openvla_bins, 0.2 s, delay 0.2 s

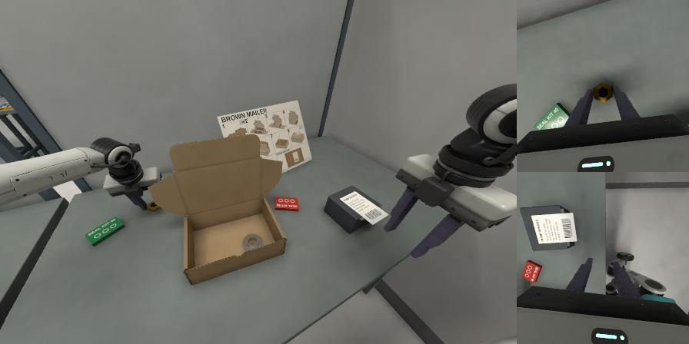R 307 138 362, 0 81 59, 28 57 -77, 50. L -370 113 609, -10 61 79, 95 -19 26, 50. Base. Camera 1276, 0 -81 -59

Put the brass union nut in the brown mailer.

128 128 128 128 128 128 100 133 125 91 128 128 128 80 128 128 128
